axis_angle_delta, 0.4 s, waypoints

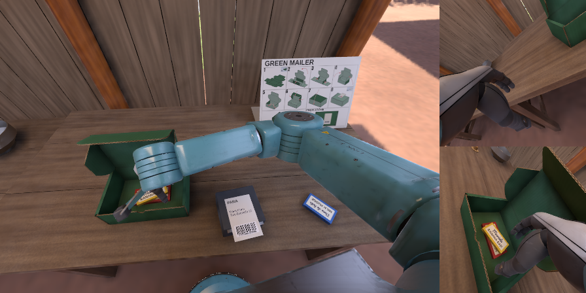R 412 92 901, -4 -2 -100, 89 45 -4, 72, tips 15 4 125, 21 91 126, 4 91 125. L 251 467 881, 14 1 -99, -98 -14 -14, 73, tips 15 -3 125, 21 -91 125, 4 -91 125. Base. Head -15 49. Camera 152 -20 1335, 63 -17 -76, -26 -97 0

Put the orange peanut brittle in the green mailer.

right position: -5.7 -10.5 0.4; rotation: -0.03 0.25 0.97 29.2; gripper: 7.3; thumb: 0.0 -0.1 0.0; index: 0.0 0.0 0.0; middle: 0.0 0.1 0.0
left position: 0.0 0.0 0.0; rotation: 0.87 0.19 0.46 0.1; gripper: 7.4; thumb: 0.0 0.0 0.0; index: 0.0 0.0 0.0; middle: 0.0 0.0 0.0
base: 0.0 0.0 0.0
head: 0.1 0.0
